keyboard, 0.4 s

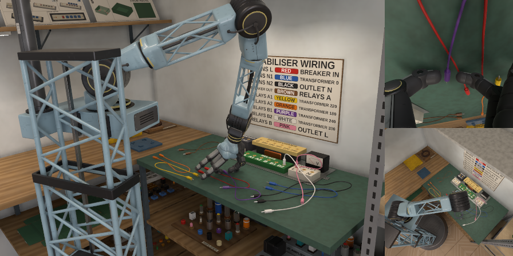R 116 658 1467, -22 94 25, -92 -12 -36, 25, tips 0 -26 158, 30 122 160, 0 23 160, -30 125 157. Camera 1505, -1 29 96, 100 5 0

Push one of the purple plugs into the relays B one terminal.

> x9 thumb 0 5 0 middle 0 -5 0
